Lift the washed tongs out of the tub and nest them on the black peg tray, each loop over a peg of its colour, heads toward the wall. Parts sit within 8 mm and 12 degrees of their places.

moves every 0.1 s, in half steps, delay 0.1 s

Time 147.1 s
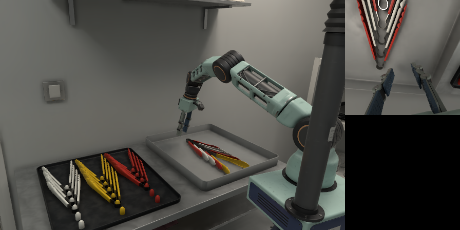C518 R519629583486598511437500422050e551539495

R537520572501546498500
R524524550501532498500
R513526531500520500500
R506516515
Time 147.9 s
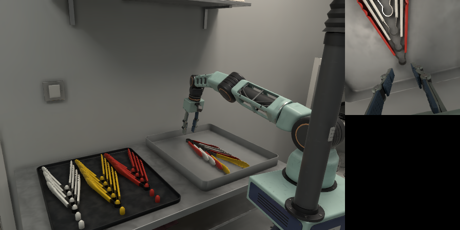C518 R526635598491599514416500446050e558554504

hold
R498528499
R497556500
R497562500500502500500
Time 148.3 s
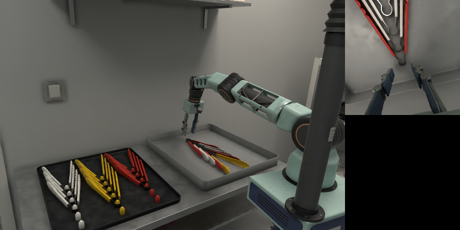C518 R526641597491599514416500446050e558558505

R499544502
R500522497
R500506500
hold
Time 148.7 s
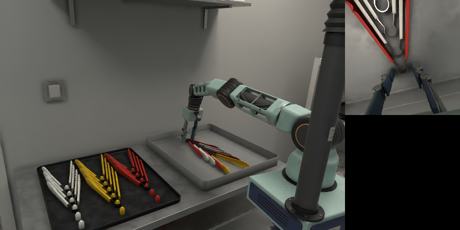C518 R525647597491598515415500447050e557560505

hold
R500500500500500500460
R500500500500500500460
R500500500500500500460
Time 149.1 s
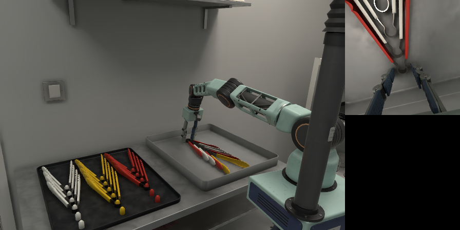C518 R525647598491598515415500447039e557560505

R500500500500500500461
hold
hold
hold
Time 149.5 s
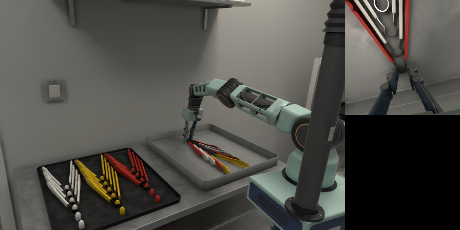C518 R525647598491598515415500447025e557560505

hold
R500480500
R501456498500498500500
R498440493500496500500
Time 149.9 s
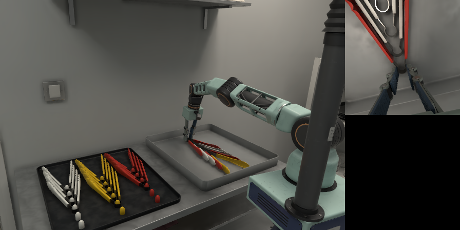C518 R525643597490598515416500446025e557557504

R494436485500490500500
R486444460498470499500
R477454433498452499500
R471472415498444499500e469418443
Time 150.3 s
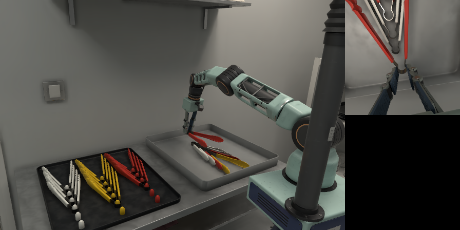C518 R523631589487598513429500430025e553542498

R471488415498442499500
R473498419498444499500
R474500417498442499500
R473500416498442499500
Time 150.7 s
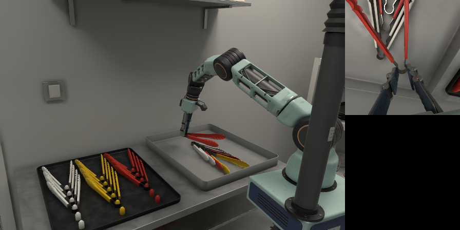C518 R517630571484598506465500406025e550528487

R472500418498442499500
R473500419498442499500
R473500416498442499500
R472500418500442500500
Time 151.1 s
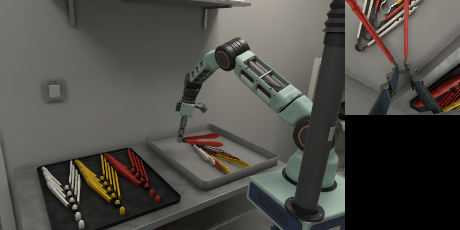C518 R511630553483599499508500400025e550520480

R472500418498442499500
R473500416498442499500
R473500419498444499500
R473498416498442499500
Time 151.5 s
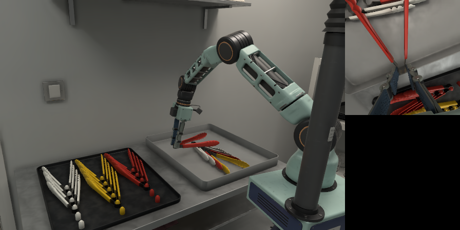C518 R505630535485599492549500413025e550514474

R474498417498442499500
R473500419500442500500
R473500419500444500500
R471500415498442499500
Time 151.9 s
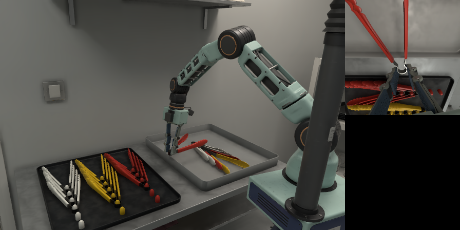C518 R499630517491599486582500442025e549510468

R473500416498442499500
R473500419498444499500
R473500419500444500500
R473500419500442500500
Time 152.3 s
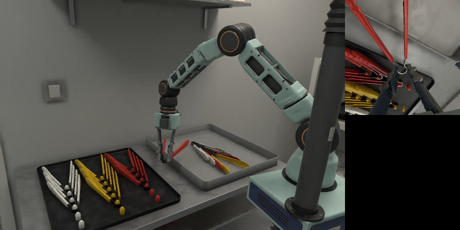C518 R493630499498599483598499482025e547508462

R473500416500442500500
R473502416498442499500
R473508419500444500500
R475514426500448500500e478506470
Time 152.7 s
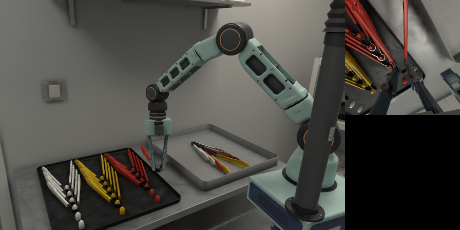C518 R488630481505599484597499526025e544508456

R479518437500456500500
R484524456500470500500
R490526471500480500500
R496516486499490502500
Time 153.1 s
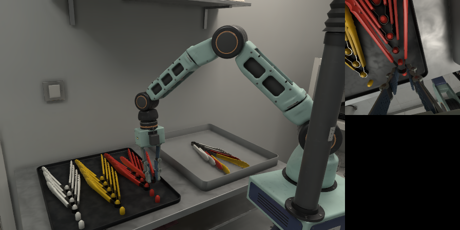C518 R484635470510599486587498550025e540511452

hold
hold
hold
R500516500501500498500
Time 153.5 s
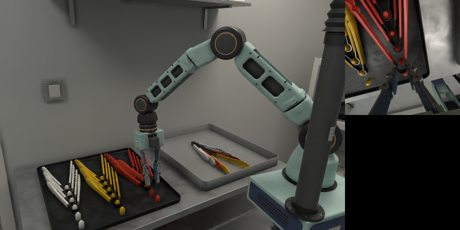C518 R484636470509598485586499551025e540511452

R500532500
R500542500
R500540500502500501500
R502536501
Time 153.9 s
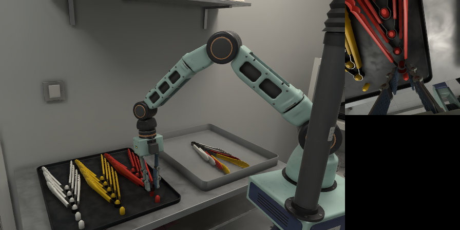C518 R484644470510598486586498551025e536515453

R500526500
R500514500
hold
hold
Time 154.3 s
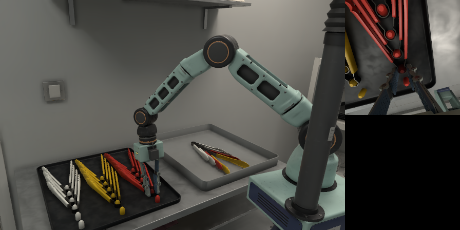C518 R484647470510599486586498551025e535517454

R500500500500500500525
hold
hold
hold
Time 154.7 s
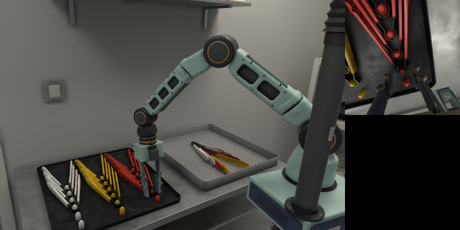C518 R484647470510599486586498551050e535517454

hold
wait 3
R500482500
R500460503
R506438512502508501500
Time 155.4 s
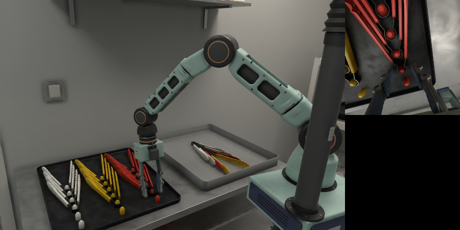C518 R484645470510599486586498551050e537514453

R513430526502520501500
R521440548502536501500
R527460566500550500500
R529480575500556500500
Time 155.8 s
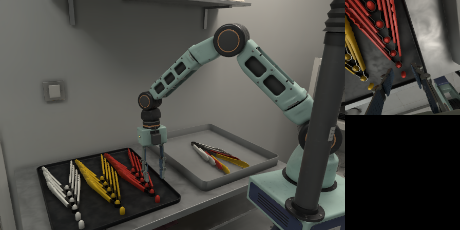C518 R487631477506599486595499532050e544507454

R529492575502556501500
R530498574504556501500
R532500575504558501500
R531500576503558500500
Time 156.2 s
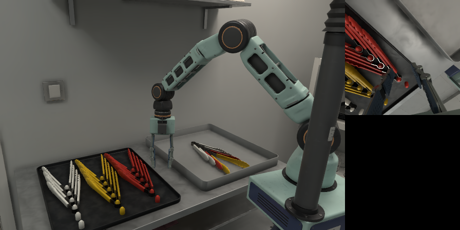C518 R494630494499599487599500490050e548506459

R529500575503556500500
R529502575503556500500
R530502574503556500500
R532500575504556498500
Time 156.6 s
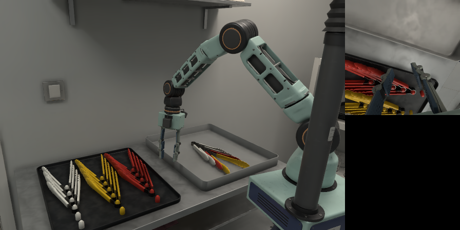C518 R500630510494599490586500449050e549507463

R532498575504556498500
R529500575504556498500
R531502576504556498500
R530500574503556497500
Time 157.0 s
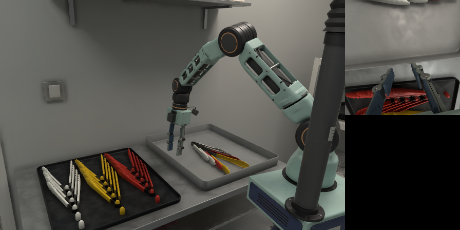C518 R508630529492600496553501415050e548510468

R532500575503558497500
R532500575503556497500
R532500575503556497500
R531500576503556497500
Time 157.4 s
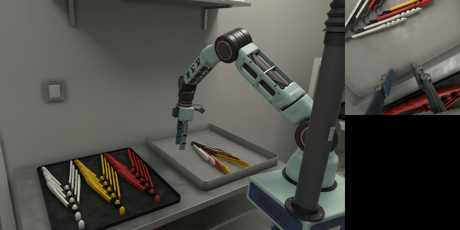C518 R514629543494600500517501401050e547516473

R530500574501556498500e489540527
R532500575501558498500e490544531
R530500574503556497500e495546537
R532502575501556496500
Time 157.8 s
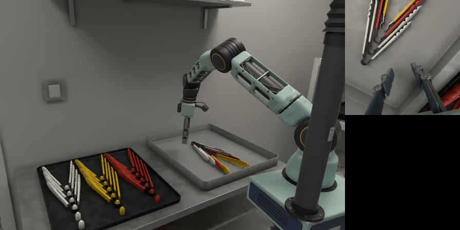C518 R520629559496600503474502403050e545526481

R530502574500556497500
R532504575500558497500
R532508572500554497500
R528514567500550497500
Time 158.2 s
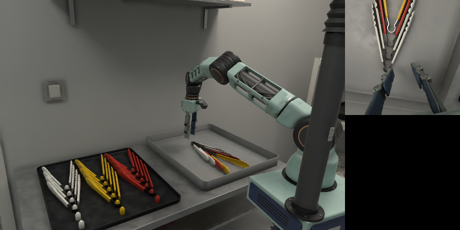C518 R527630575501600503437503423050e548540493

R524520559501544498500
R517524542500532500500
R510524526500520500500
R504516514500512500500
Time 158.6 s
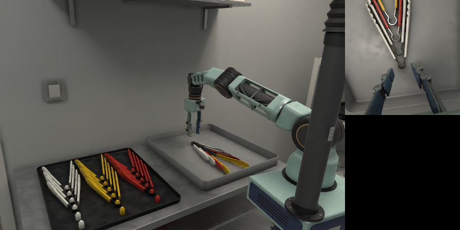C518 R532634586503600501417503444050e556554503

hold
R500500500
hold
R499504502
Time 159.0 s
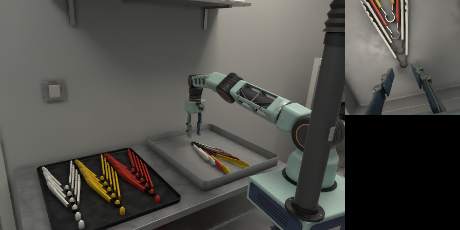C518 R532636588503600501415503447050e556555503

R496526502500498500500
R494550501
R497556500502498501500
R500544500
